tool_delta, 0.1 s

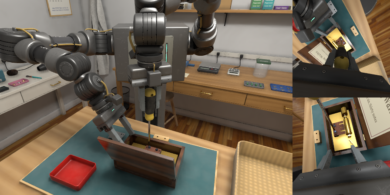R -71 406 478, 53 82 -21, -37 0 -93, 59. L 8 264 456, 0 100 0, 95 0 31, 33. Camera 488, 0 47 88, 100 1 0

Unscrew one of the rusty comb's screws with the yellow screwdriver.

R497500504500499500501 L498498501500500561468
